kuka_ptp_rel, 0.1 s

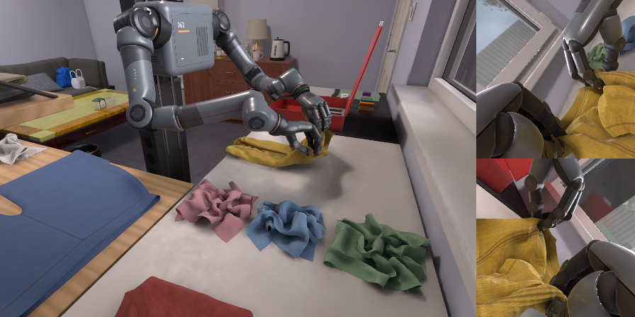R joints 18 25 -20 98 51 -44 -39, 649 -112 839, 43 18 -88, 49 77 40, 0, tips 17 44 120, 25 59 124, 6 61 124, -13 55 121. L joints 25 29 -44 100 8 -41 20, 637 24 867, 44 -7 -89, -69 61 -39, 0, tips 17 -47 120, 25 -60 125, 6 -59 124, -13 -54 121. Torso joints 639. Base. Camera 840 -844 1199, -46 75 -47, 85 52 0

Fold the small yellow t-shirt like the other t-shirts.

R: PTP_REL {A1 -1.33, A2 0.10, A3 0.25, A4 1.33, A5 -0.13, A6 1.30, A7 -0.62}
L: PTP_REL {A1 -1.42, A2 -0.63, A3 0.22, A4 0.78, A5 -2.96, A6 0.35, A7 0.75}
